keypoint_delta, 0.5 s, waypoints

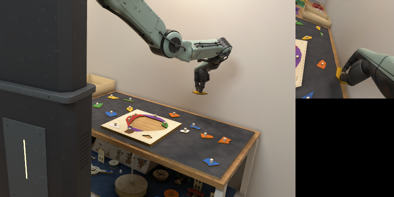R 294 394 1383, 0 100 0, -26 0 97, 0, tips 20 43 149, 22 70 150, 8 54 78, -13 51 69. Base. Camera 579, 2 32 95, 100 -8 0

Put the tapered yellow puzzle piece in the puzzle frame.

R449520490488500501509500501t501505498i501495498m500499500r500500500
